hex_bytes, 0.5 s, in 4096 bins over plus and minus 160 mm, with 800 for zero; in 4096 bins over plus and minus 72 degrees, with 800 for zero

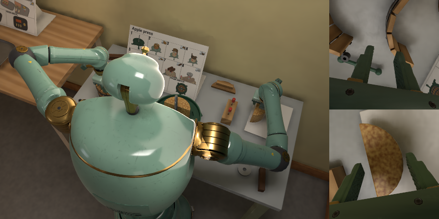R 446 1152 772, 15 94 31, 90 0 -44, 66. L -298 1098 849, -1 100 0, 41 1 91, 33. Base. Camera 2015, -2 84 55, 100 2 0

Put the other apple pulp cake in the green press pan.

77D7FB96780080080066B800800800800800800B44800800800
